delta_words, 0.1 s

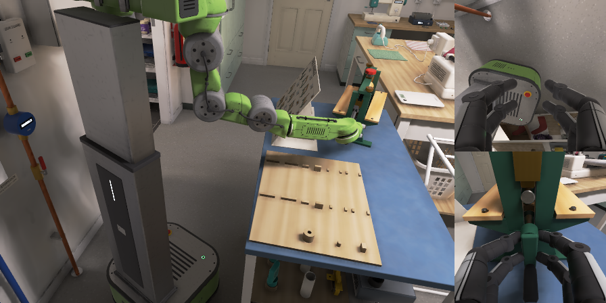R 536 632 1123, 45 40 80, 87 -1 -49, 19, tips 18 -18 145, 18 17 146, -18 15 146, -18 -17 146. L -495 1021 1290, 12 98 -17, 44 10 89, 40, tips 18 28 147, 18 -27 147, -18 -27 147, -18 27 147. Base. Camera 1574, 2 56 83, 100 -3 0

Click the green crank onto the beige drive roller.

R up 2 tipaway 0 open 1t500500500i500501500m500501500r500499499 L right 0 open 1t500500500i500500500m500500500r500500500
